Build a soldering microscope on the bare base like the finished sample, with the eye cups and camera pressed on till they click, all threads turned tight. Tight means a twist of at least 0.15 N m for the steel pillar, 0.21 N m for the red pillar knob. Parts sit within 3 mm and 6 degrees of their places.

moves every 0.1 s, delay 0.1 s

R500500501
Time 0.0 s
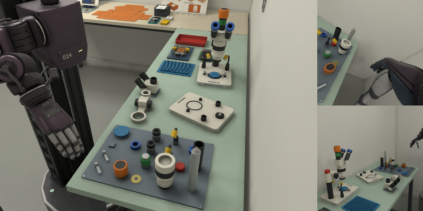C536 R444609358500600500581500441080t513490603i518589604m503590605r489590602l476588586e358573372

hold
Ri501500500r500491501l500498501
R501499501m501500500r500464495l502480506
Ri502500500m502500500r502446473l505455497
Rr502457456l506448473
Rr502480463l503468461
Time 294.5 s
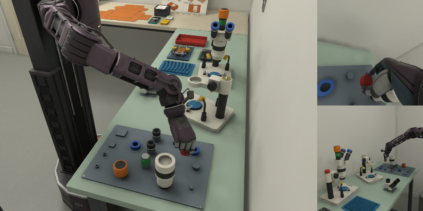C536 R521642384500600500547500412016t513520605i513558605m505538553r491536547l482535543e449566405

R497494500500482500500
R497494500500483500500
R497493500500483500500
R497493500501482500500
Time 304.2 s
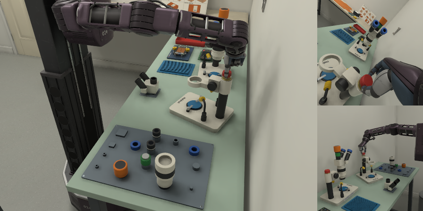C536 R562609448498600503544498590016t513520605i513558605m505538553r491536547l482535543e491557430

R498498501500517500500
R499498501500517499500e488493484
R499498501500516499500
R499499501500514500500e491496490
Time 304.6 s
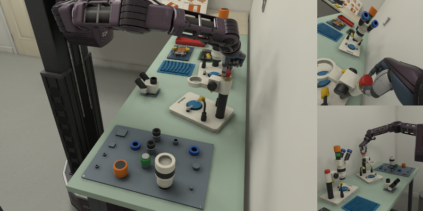C536 R562608447499600503565498576016t513520605i513558605m505538553r491536547l482535543e485552422

R499499501500511500500
R500499501500507500500
Re498501498
R499499502500501500500
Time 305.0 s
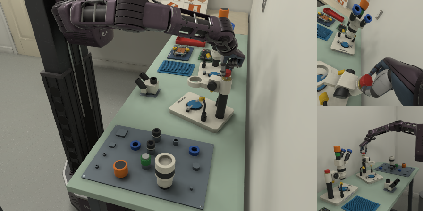C536 R562608447499600504575498566016t513520605i513558605m505538553r491536547l482535543e483550420

hold
hold
hold
Re499507497
Re498514494
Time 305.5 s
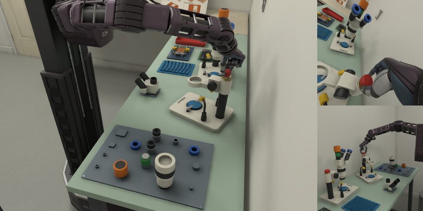C536 R562608448499600504575498566016t513520605i513558605m505538553r491536547l482535543e482550419

Re497518493
Re499517495
Re500520496
Re500519497
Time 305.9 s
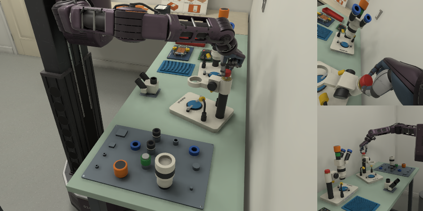C536 R562608447499600504575498566016t513520605i513558605m505538553r491536547l482535543e482557417

hold
R500499501e501506500
Re500505500
hold
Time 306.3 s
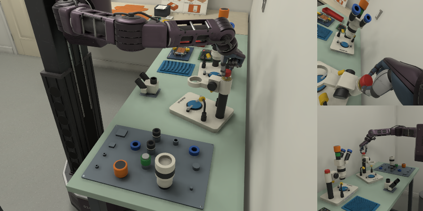C536 R562608447499600504575498566016t513520605i513558605m505538553r491536547l482535543e482562416

hold
hold
hold
hold
R501502500501500501500
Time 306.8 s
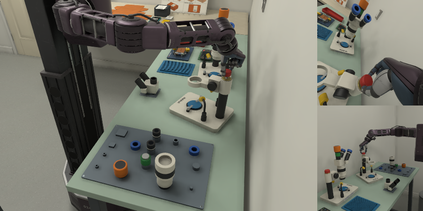C536 R562608447499600504575498566016t513520605i513558605m505538553r491536547l482535543e482563416

R503503500
R503503501501500501500
hold
hold
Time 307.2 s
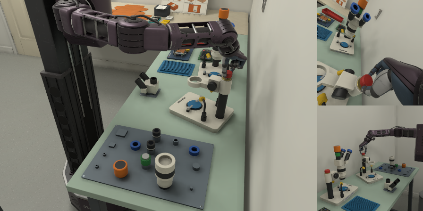C536 R563609447498600505575498566016t513520605i513558605m505538553r491536547l482535543e483564417

hold
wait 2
R500499500
hold
R500499501
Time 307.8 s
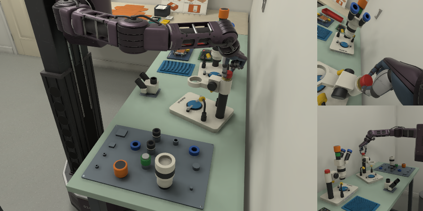C536 R563609447498600505575498566016t513520605i513558605m505538553r491536547l482535543e483564417

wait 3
R499500502
R498501502
hold
R499502501
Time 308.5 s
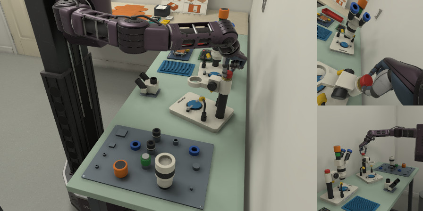C536 R563609447498600505575498566016t513520605i513558605m505538553r491536547l482535543e483564417

R501502501
hold
R500500501
hold
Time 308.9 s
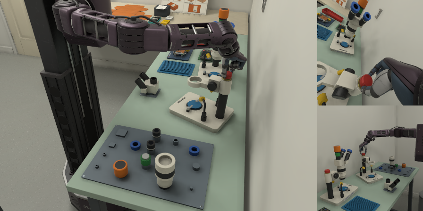C536 R563610447498600505575498566016t513519605i513558605m505538553r491536547l482535543e483565418

Rt501516496i501486497
hold
hold
hold
R501500501
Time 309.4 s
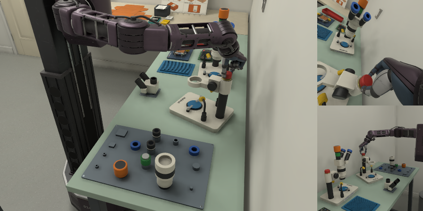C536 R563610447498600505575498566016t513519605i512558606m505538553r491536547l482535543e483565418

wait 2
R501501501
hold
R501502501
hold
R500500501
R501500501t499516496i502486496
hold
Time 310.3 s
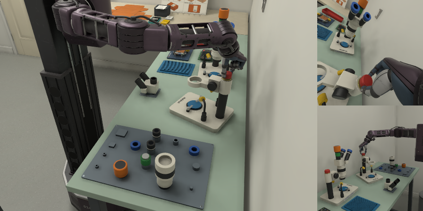C536 R563610447498600505575498566016t514519605i512557606m505538553r491536547l482535543e483565418

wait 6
R501499501
R502498501
R503498500501500501500
R504497500
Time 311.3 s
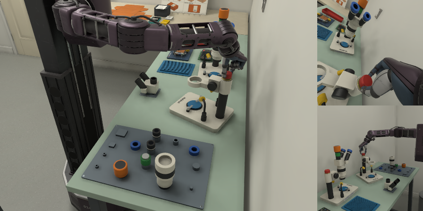C536 R563610447497600505575498566016t513518605i512557605m505538553r491536547l482535543e483565418

R503498501501500500500
Rt497517495i502488496
R502498501
hold
hold
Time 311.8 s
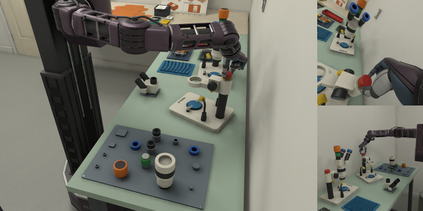C536 R564610447496600507575498566017t514517605i513556605m505538553r491536547l482535543e484565419

hold
R501500501500500500500
R501501501
R501501501
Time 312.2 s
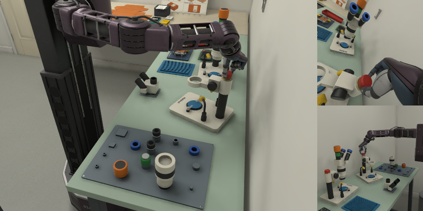C536 R564610447496600507575498566016t512518604i513556605m505538553r491536547l482535543e484565419

R502502501
R503502501
R501500501
R501500501
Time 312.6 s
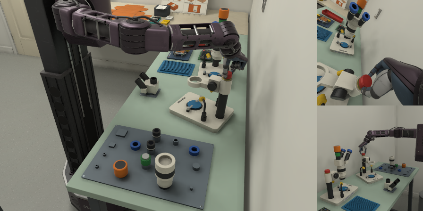C536 R564610447496600507575498566016t512518604i513555604m505538553r491536547l482535543e484565419

hold
hold
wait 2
R503500501
hold
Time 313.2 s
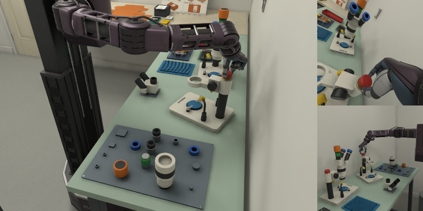C536 R564610447496600507575498566016t512518604i513556604m505538553r491536547l482535543e484565419

hold
Rt501517496i502491498
hold
hold
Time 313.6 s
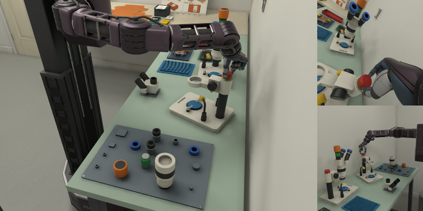C536 R564610447496600507575498566016t512518604i513555604m505538553r491536547l482535543e485565420

hold
R501501502
R501502502
hold
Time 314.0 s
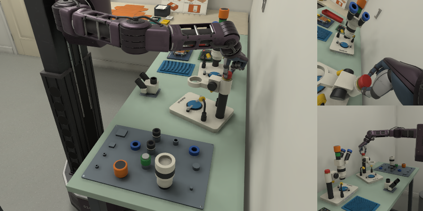C536 R564610447497600507575498566016t512518604i515555605m505538553r491536547l482535543e485565419

R501500501
Rt502517496
Rt503519495i500490497
hold
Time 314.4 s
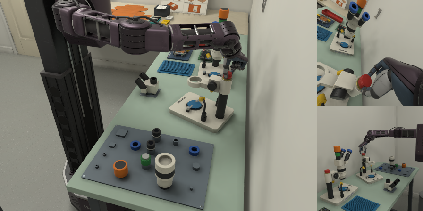C536 R564610447496600507575498566016t512518604i515555605m505538553r491536547l482535543e484565419

Rt502517496
hold
hold
R502500502
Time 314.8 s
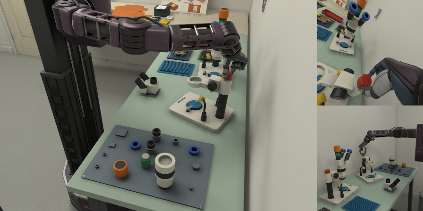C536 R564610447496600507575498566016t513518604i513555605m505538553r491536547l482535543e484565419

hold
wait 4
R502499502
R502498502
R503498501500500501500
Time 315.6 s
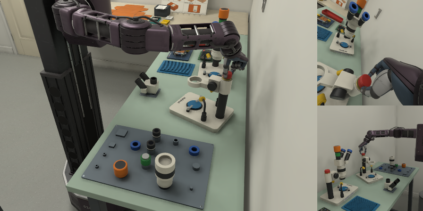C536 R564610447496600507575498566016t514518604i514555605m505538553r491536547l482535543e485565420

R504497501
hold
hold
hold
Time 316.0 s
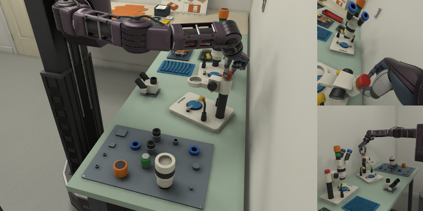C536 R565609446495600507575499566016t514518604i514554605m505538553r491536547l482535543e486565421

R502499502
R501500502
R501501502t500518496i501492498
R502502502
R502502502
R500500501
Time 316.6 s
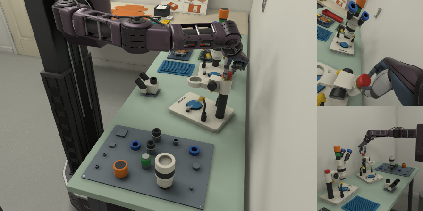C536 R565610446495600507575499566016t514518604i514555605m505538553r491536547l482535543e485565421

hold
R501500502t500518495
hold
hold
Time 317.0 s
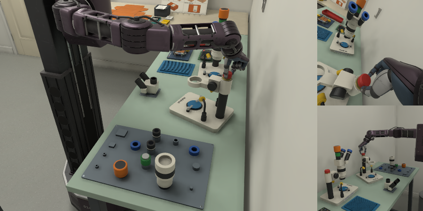C536 R565610446495600507575499566015t514519604i514555605m505538553r491536547l482535543e485565420

hold
hold
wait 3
R501501502
R501502502
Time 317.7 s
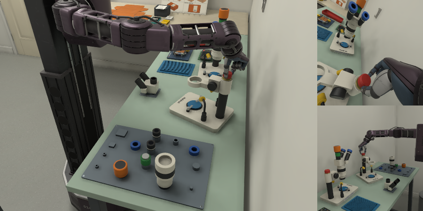C536 R564610446495600507575499566015t513519604i514556605m505538553r491536547l482535543e485565420

R501503502
R500500501
R501500502
hold
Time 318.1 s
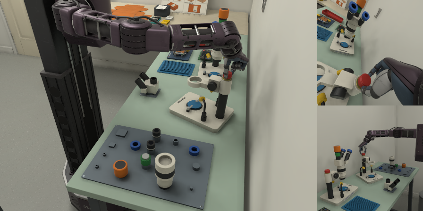C536 R564610446495600507575499566015t513519604i514556605m505538553r491536547l482535543e485565420

R501500502
hold
hold
R502500502
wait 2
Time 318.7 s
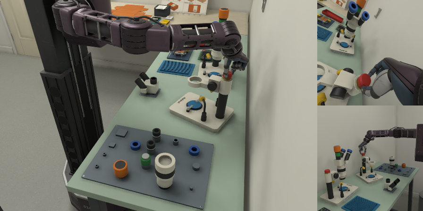C536 R564610446495600507575499566015t513519604i514556605m505538553r491536547l482535543e485565420

R502499502
R502498502
R502498501501500498500
R502497500
R502497500501500498500
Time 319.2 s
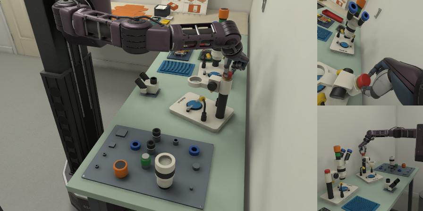C536 R565610446496600507575498566015t513519604i514556605m505538553r491536547l482535543e485566420

hold
Rt501509498i500491498r500501500
Rt501504499i500493498
R498499501m500500501r500500501
